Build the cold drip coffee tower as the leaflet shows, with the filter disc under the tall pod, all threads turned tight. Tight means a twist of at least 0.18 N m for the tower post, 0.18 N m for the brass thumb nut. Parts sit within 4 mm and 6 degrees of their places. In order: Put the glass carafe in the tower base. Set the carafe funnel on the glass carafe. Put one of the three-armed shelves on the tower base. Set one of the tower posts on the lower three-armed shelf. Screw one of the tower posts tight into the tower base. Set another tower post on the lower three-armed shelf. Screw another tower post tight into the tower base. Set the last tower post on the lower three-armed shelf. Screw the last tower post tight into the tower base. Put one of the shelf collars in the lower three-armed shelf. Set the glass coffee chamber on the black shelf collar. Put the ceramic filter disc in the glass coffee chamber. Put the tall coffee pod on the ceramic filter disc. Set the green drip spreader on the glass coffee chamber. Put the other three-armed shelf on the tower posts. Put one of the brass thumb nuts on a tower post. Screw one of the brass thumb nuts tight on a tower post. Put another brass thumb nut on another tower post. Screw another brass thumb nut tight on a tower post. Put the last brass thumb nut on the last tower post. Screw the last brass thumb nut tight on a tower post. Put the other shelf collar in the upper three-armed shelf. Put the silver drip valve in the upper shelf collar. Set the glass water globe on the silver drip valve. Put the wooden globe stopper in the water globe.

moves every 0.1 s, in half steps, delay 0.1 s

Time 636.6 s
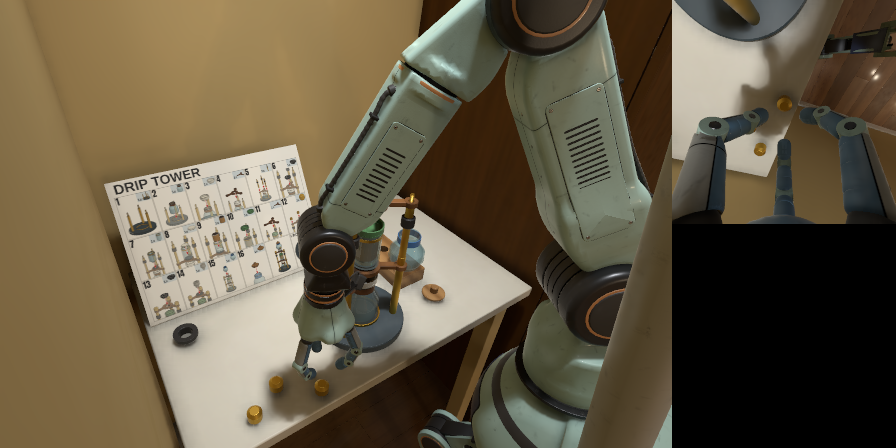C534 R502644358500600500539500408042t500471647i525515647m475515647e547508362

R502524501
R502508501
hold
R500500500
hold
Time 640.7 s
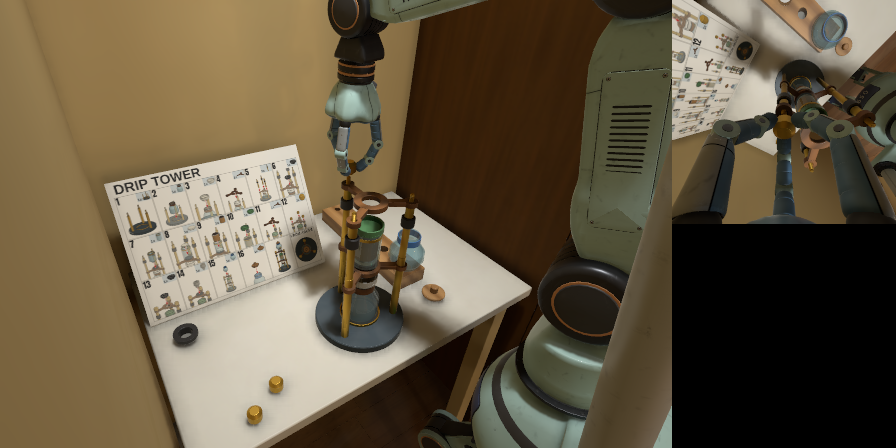C534 R511579417499600500562501422020t500483646i516509646m484509646e577497363

hold
R502502501
R500504503
R499506502
R499508502
R500510500
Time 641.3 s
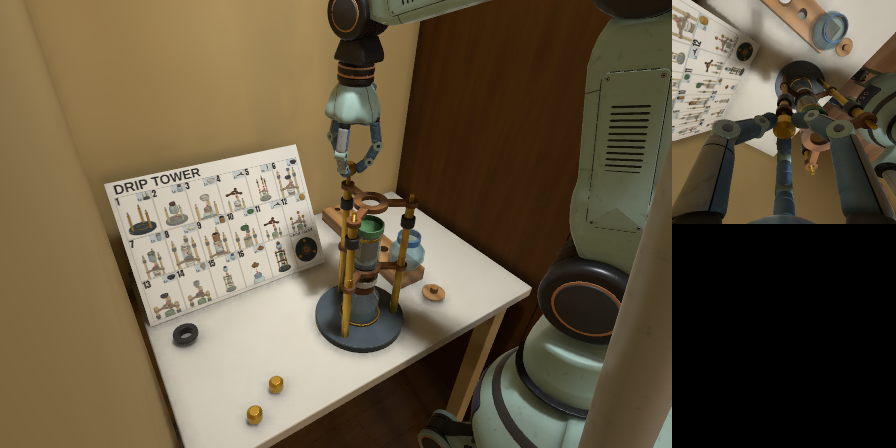C534 R511580418499600500562501422020t500483646i516509646m484509646e577497364

R500510500
R500510500
R500508500
R500508500
R500510500
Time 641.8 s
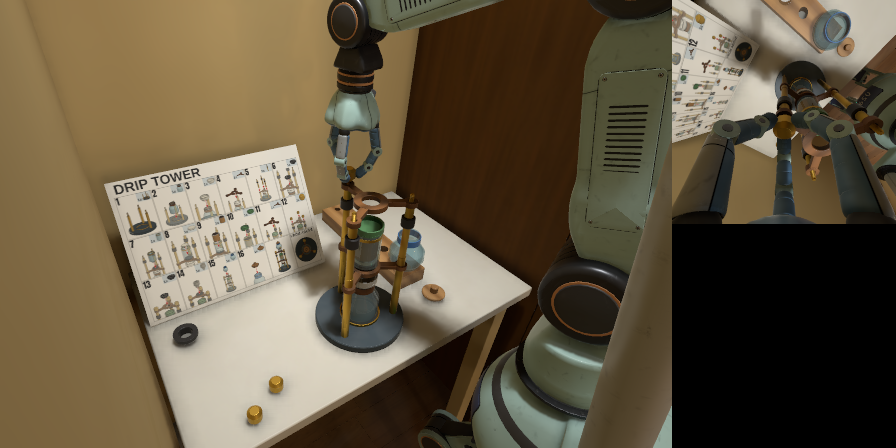C534 R511583418499600500562501422020t500483646i516509646m484509646e576498364

R500508500
hold
hold
R502504501500548500500
R502504501498594499500
R502504501498610499500
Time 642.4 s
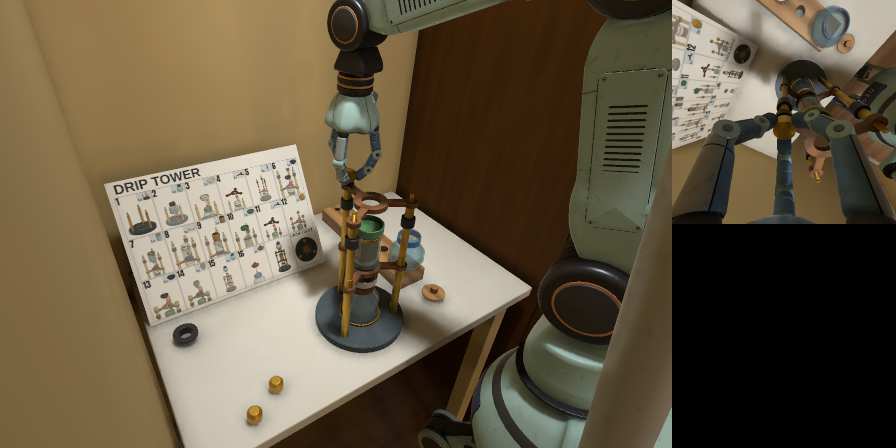C534 R511584418499600500551501414019t500483646i516509646m484509646e576498364

R502504501500612500500
R503504500500612500500
R503504500500610500500
R503504500498612499500
R501504498498612499500
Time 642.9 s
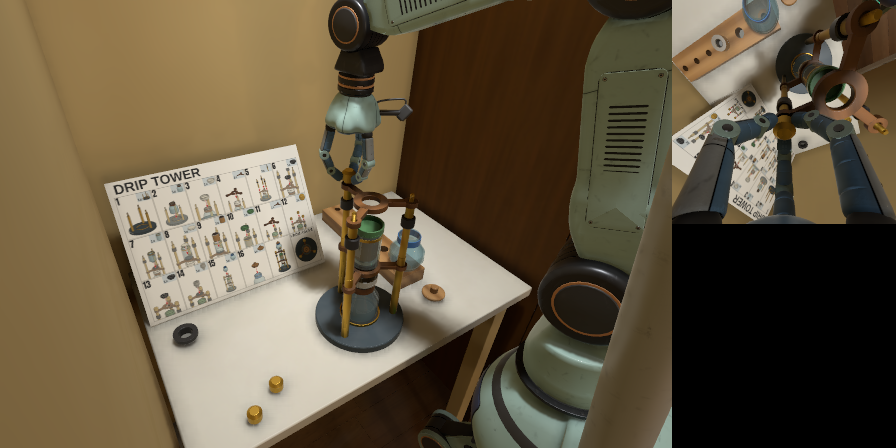C534 R511584418499600500451500413019t500483646i516509646m484510646e576498364

R501504498498612499500
R501504498500610500500
R501504498500614500500
R501504498500610500500
R500504500498610499500
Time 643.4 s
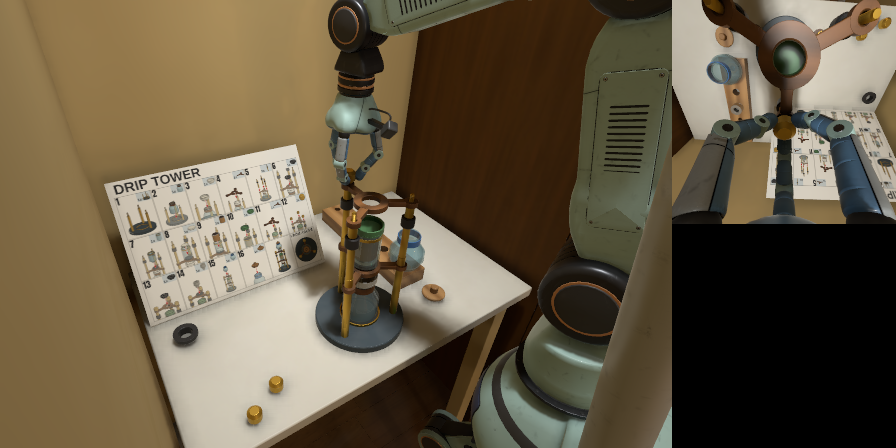C534 R511584417499600501400499500019t500483646i516509646m484510646e576498364

R500504500498610499500
R500504500500614500500
R501504498500612500500
R501504498499610502500
R500504500499610502500
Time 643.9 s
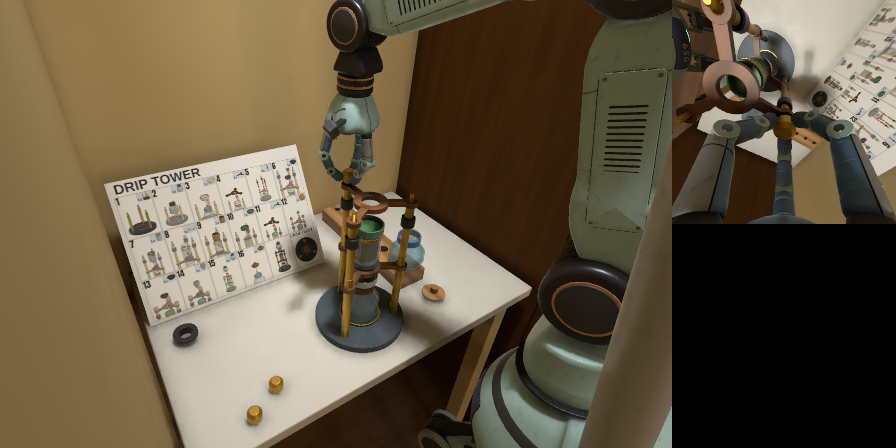C534 R511584417500600500450499587019t500483646i516509646m485510646e576498364

R500502500500612500500i483492492m515488491
R498504499500612500500
R500504500500612500500
R500502500500612500500
R499504502500612500500
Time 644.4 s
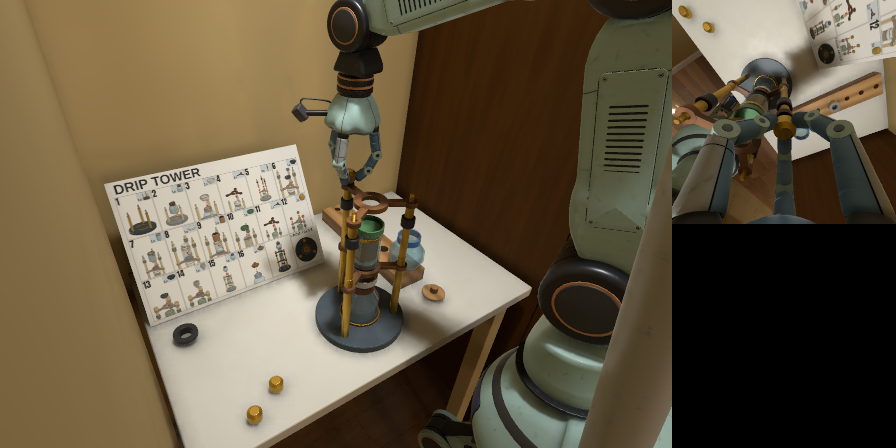C534 R511584417499600500550500587020t500483646i516509646m485510646e576498364

R500504500500612500500
R500504500500610500500
R499504502500612500500
R502504501500614500500
R502504501500604500500
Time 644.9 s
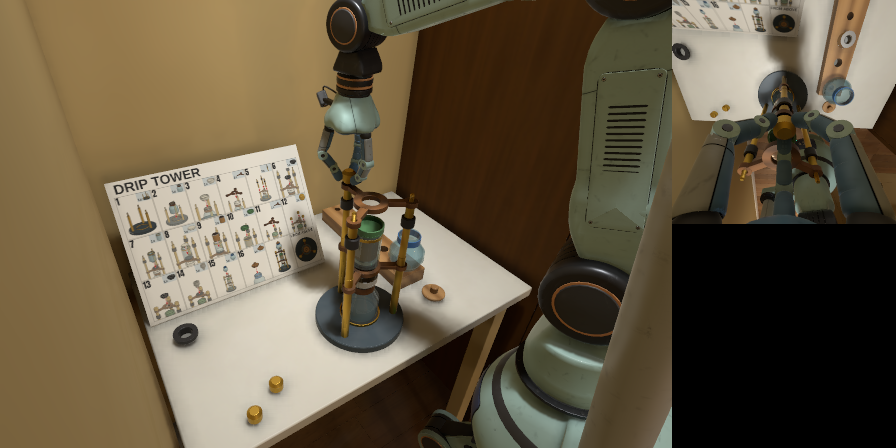C534 R511584417499600501600501500019t500483646i516509646m484509646e576498364

R500504500500564500500
hold
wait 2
R500500500
hold
hold
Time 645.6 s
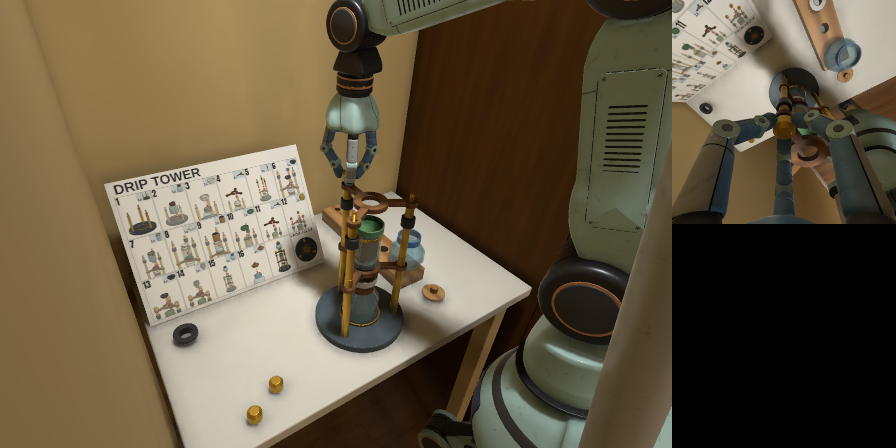C534 R511584418499600501588501452020t500483646i516509646m484509646e576498364

hold
R500500500
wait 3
R500502500500496500500t500509496i488494494m511492494
R500504500500490500500t500503499i496498499m503498499
R500502500499478502500t500499500i501501500m499501500
R501498498498462499500t500497500i503501500m497502500
R501498498500430500500t500496500i504502500m497502500
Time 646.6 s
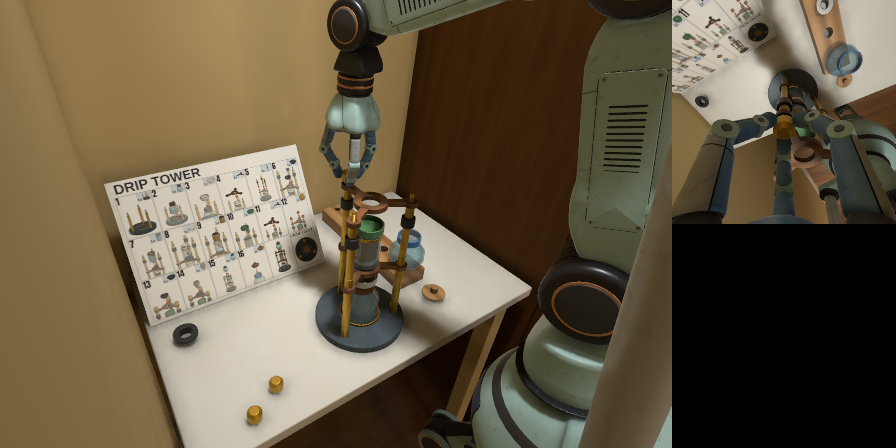C534 R511584418499600500593501463023t500481647i517510647m482510647e576498364

R500500500500400500500
R500500500500386500500
R500500500500384500500t500499500
R500500500500382500500t500499500
R500500500500384500500t500499500
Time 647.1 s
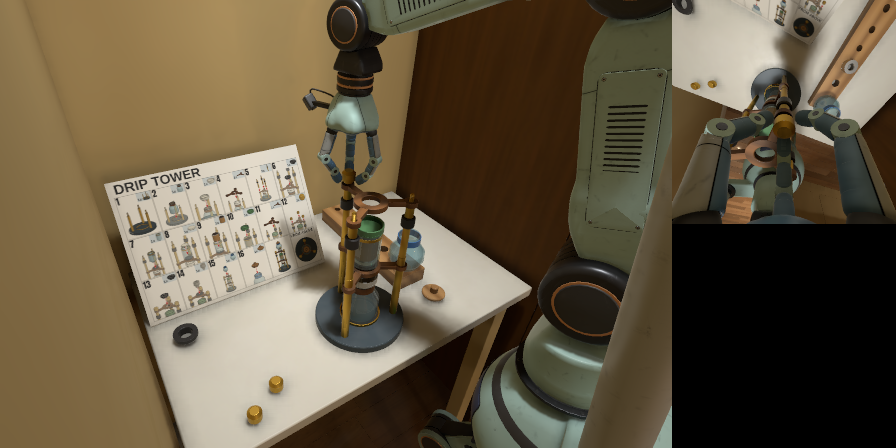C534 R511584417499600500583501556030t500478647i520512647m480511647e576498364

R500500500500384500500t500499500
R500500500500386500500
R500500500500386500500
R500500500500384500500
R500500500500386500500
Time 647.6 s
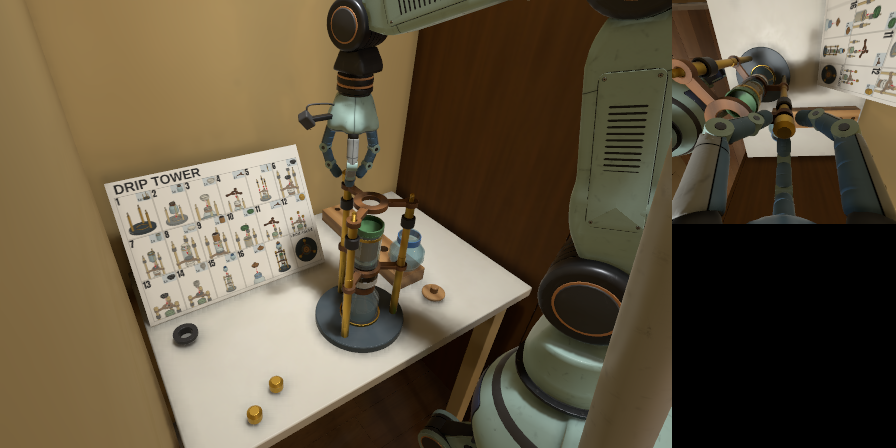C534 R511584417499600500488500599031t500477647i520512647m480511647e576498364

R500500500500384500500
R500500500500386500500
R500500500500386500500
R500500500500386500500
R500500500500386500500
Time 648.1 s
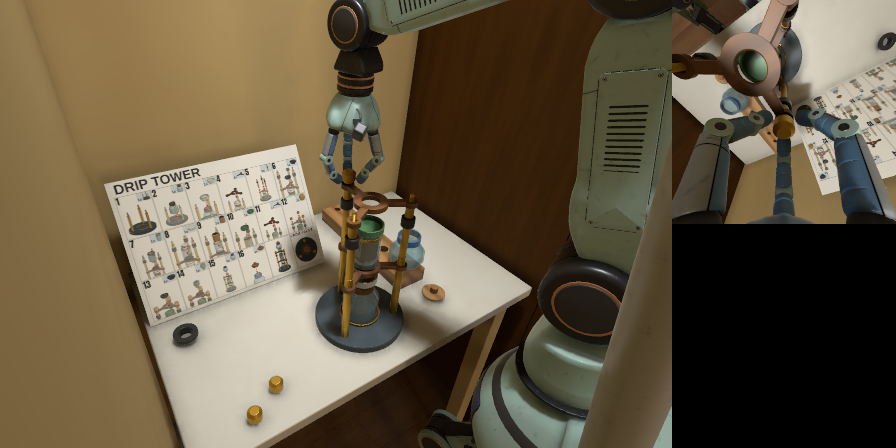C534 R511584417499600500403499523031t500476647i520512647m480511647e576498364

R500500500501386498500
R500500500501384498500
R500500500500384500500
R500500500500386500500
R500500500500384500500
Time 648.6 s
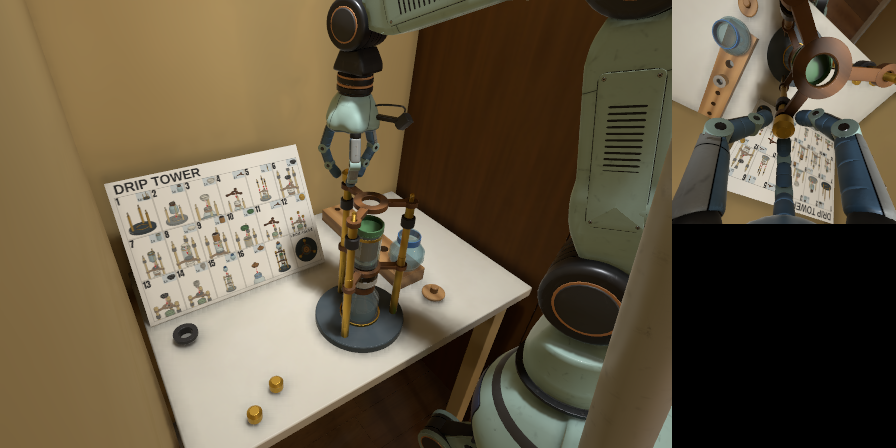C534 R511584417499600500427499432031t500476647i520512647m480511647e576498364

R500500500500384500500
R500500500500386500500
R500500500500384500500
R500500500500384500500
R500500500500394500500
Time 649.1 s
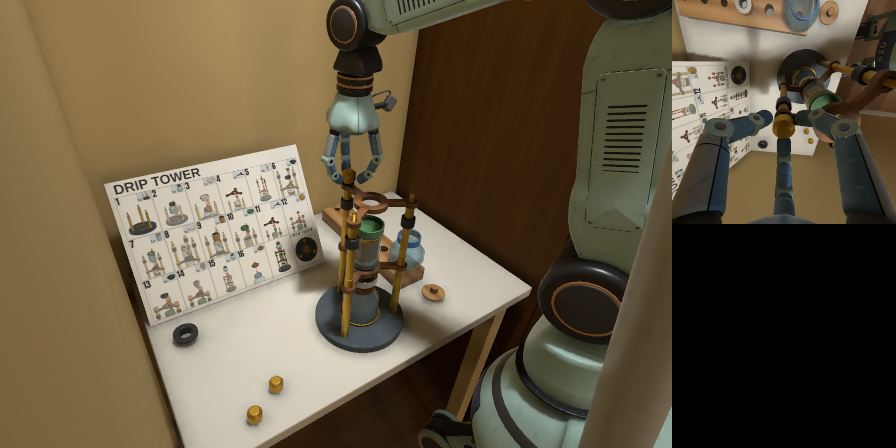C534 R511584417500600500528500404031t500476647i520512647m480511647e576498364

R500500500502434501500
R500500500502476501500
R500500500500496500500
hold
Rt500505500i495497500m505497500
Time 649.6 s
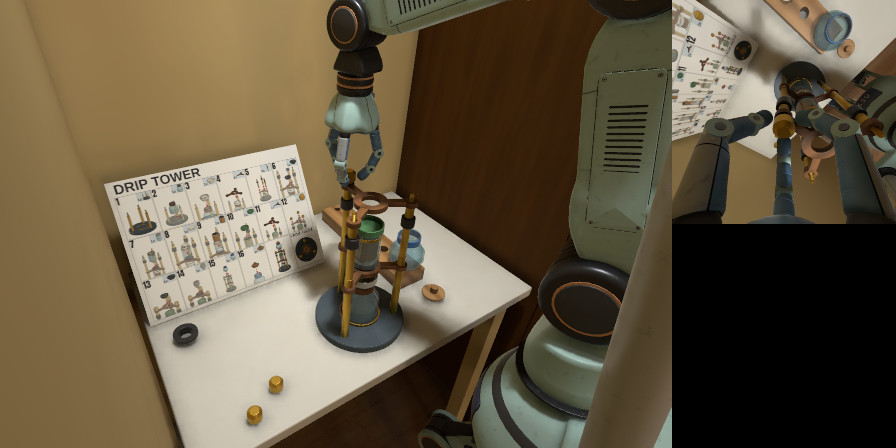C534 R511584417499600500564501423031t500476647i520512647m480511647e576498364

R500500500500506500500
R500500500500510500500t500505500i495497500
R500500500500514500500i499499500
R500500500500520500500t500505498i493496497m507496497
R500500500500532500500t500509496i487492493m513492493
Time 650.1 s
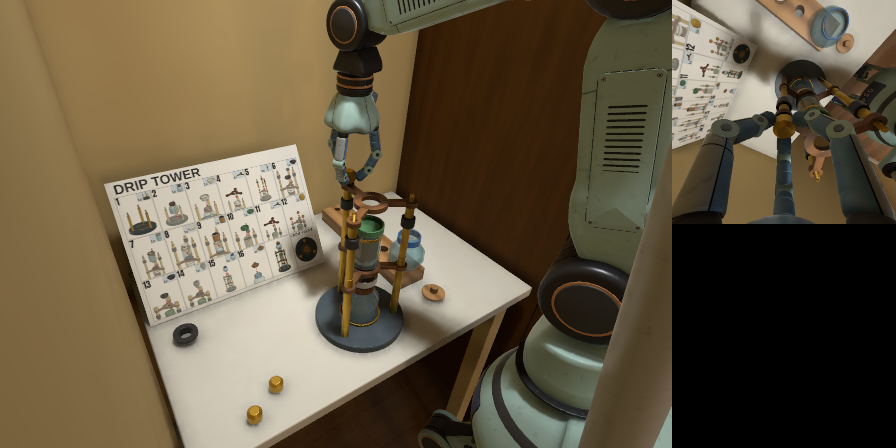C534 R511584417499600500557500418023t500481647i517510648m483510647e576498364

R500500500500548500500t500513494i482490490m517490490
R500500500500574500500i482491490
R500500500500598500500t500512494m515490491
R500500500500610500500i483492490
R500498500500614500500
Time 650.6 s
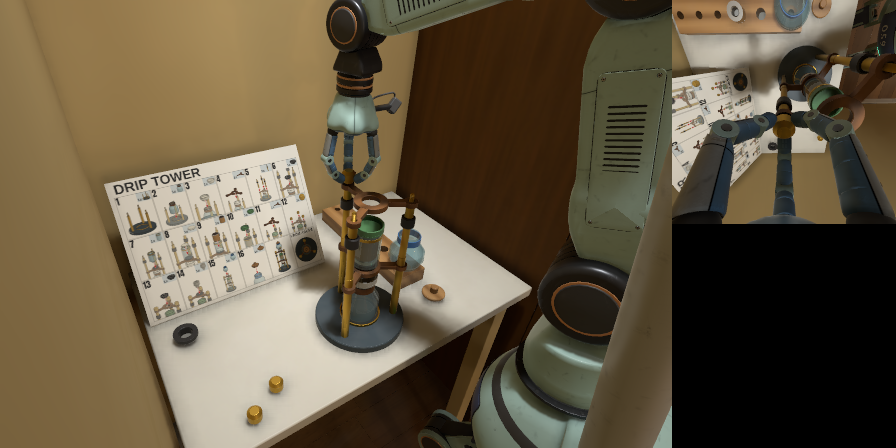C534 R511584417499600500493500400020t500482646i516508647m485509646e576498364

R500498500500614500500
R500500500500612500500
R500500500500614500500
R500498500500614500500
R500498500499614502500i483493491m515490491
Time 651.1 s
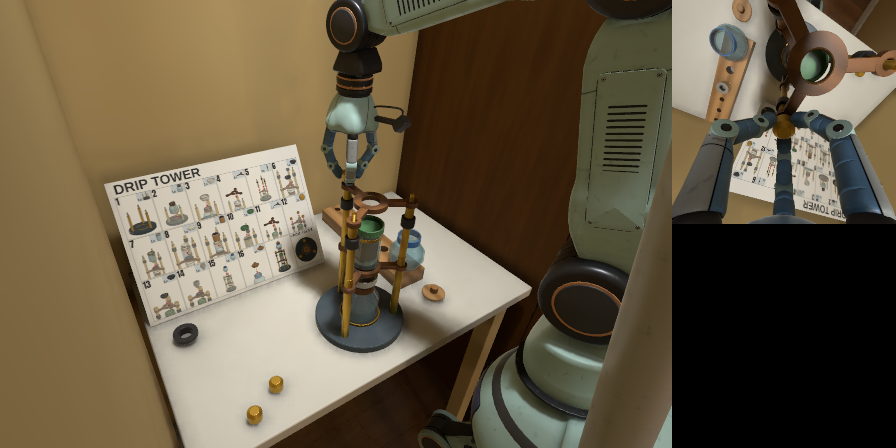C534 R511584417500600500409500459020t500482646i516508646m485509646e576498364

R501500498499614502500
R501500498500612500500
R500498500500614500500
R500498500500614500500
R500498500500614500500
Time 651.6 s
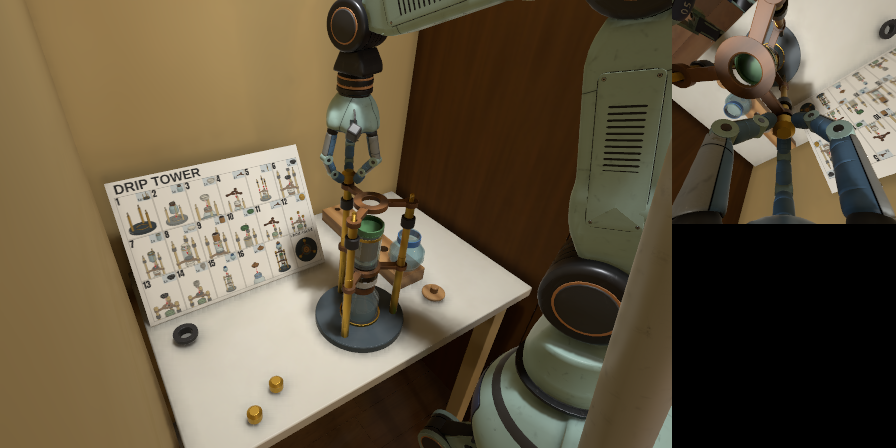C534 R511584417499600500421499561020t500482646i515509646m485509646e576498364

R500498500500614500500
R500498500499612502500
R500498500499614502500
R500498500500614500500
R500500500500614500500
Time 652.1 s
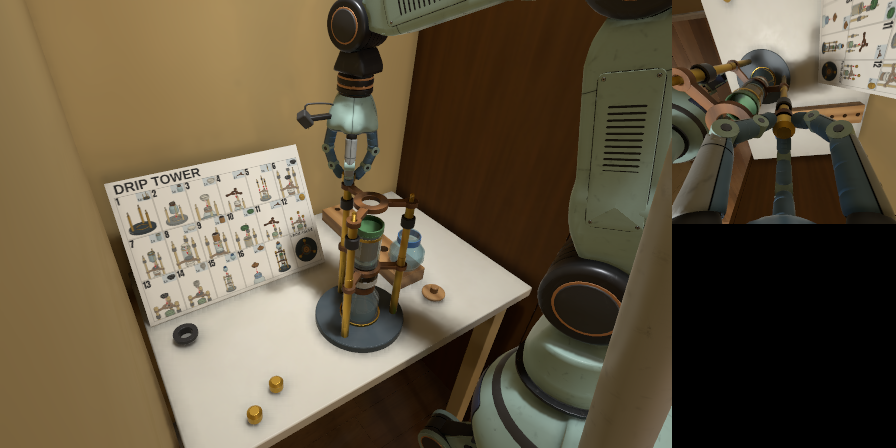C534 R511584417499600500516500599020t500482646i515509646m485509646e576498364

R500500500500614500500
R500498500500612500500
R500498500500612500500
R500498500500612500500
R500500500500614500500
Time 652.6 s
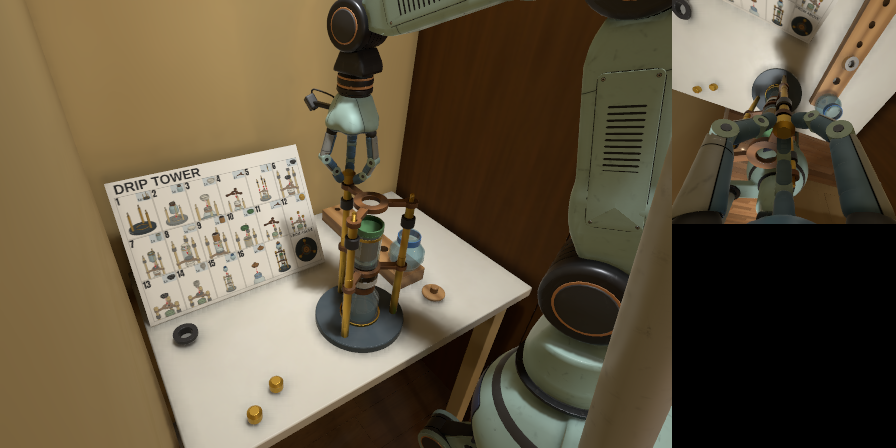C534 R511584417499600500598501522020t500482646i515509646m485509646e576498364

R500500500500614500500
R500498500500604500500
R500498500500566500500
R500498500500524500500
hold
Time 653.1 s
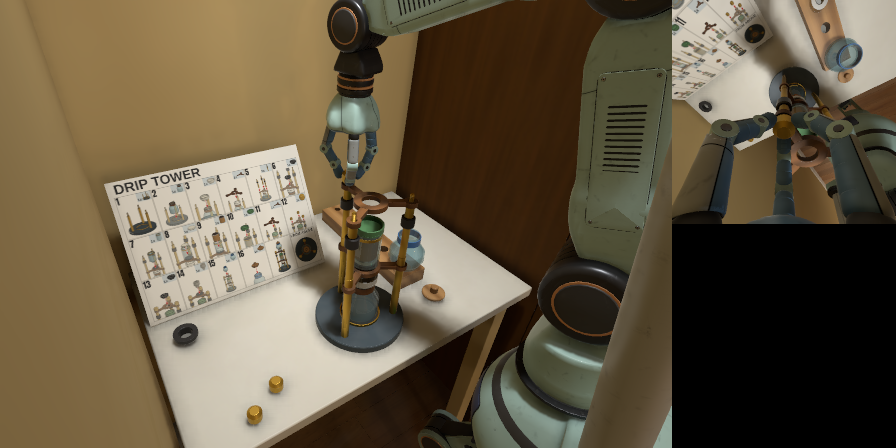C534 R511584417499600500588501452020t500482646i515509646m485509646e576498364

hold
hold
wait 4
R500496500500496500500t500506497i491496496m508494496
R500496500500490500500t500501500i499500500m501500500
R500498500500478500500t500498500i502501500m498501500
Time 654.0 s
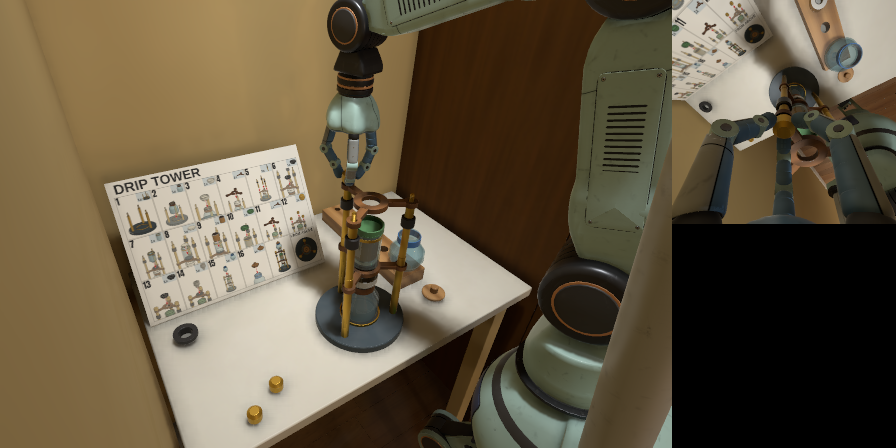C534 R511584417499600500589501454021t500482646i516510647m484509647e576498364

R500498500500460500500t500496500i504502500m497502500
R500500500500428500500
R500500500500400500500
R500500500500388500500m498501500
R500500500500384500500t500499500i501500500
